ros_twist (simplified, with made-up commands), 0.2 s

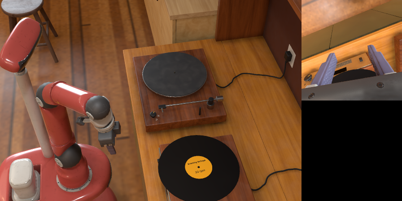R 266 -219 236, 13 11 -99, 11 99 12, 60. Camera 293 -1182 1481, 8 67 -74, 99 -15 -3

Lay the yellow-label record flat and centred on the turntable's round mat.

twist: {linear: {x: 0.043, y: -0.029, z: -0.065}, angular: {x: 0.58, y: -0.58, z: -0.55}}
gripper: {position: 0.035}
